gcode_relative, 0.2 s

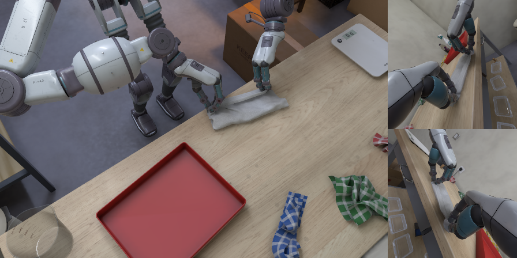R 593 -70 884, 42 -8 -90, 75 59 30, 0, tips 21 51 151, 30 68 155, 6 66 153. L 634 130 883, 42 -8 -90, -47 83 -29, 0, tips 22 -52 152, 30 -71 154, 5 -67 153. Base. Camera 1067 -472 1790, -41 29 -87, 58 81 0

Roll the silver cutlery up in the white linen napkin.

T1 G91 G1 X-2.0 Y0.2 Z-0.7 A0.0 B-1.0 C0.0 S32.6
T1 M100 (thumb) 0.0 -10.9 1.5
T1 M100 (index) 0.8 11.4 0.3
T1 M100 (middle) 0.0 0.0 -2.2
T2 G91 G1 X-2.6 Y0.9 Z0.3 A0.3 B-0.5 C0.0 S34.1
T2 M100 (thumb) -0.4 10.0 0.3
T2 M100 (index) 0.4 -7.1 0.5
T2 M100 (middle) 2.4 -6.8 -0.6
